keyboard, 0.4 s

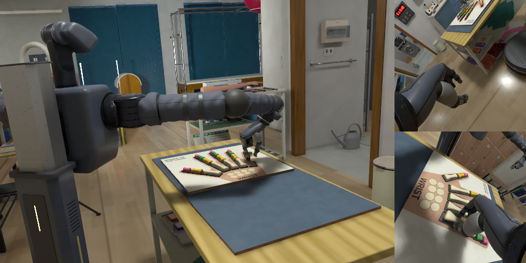R 190 401 1241, 0 100 0, -100 0 -2, 5, tips 15 32 124, 16 58 126, 7 45 63, -10 42 56, -22 42 51. L -703 300 1628, 0 100 0, -100 0 4, 20, tips 15 -23 125, 15 -71 126, 7 -44 74, -10 -41 66, -21 -39 60. Base. Camera 463, -2 23 97, 100 8 0

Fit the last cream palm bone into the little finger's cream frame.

R> a1 f6 s1 x5 L> x1
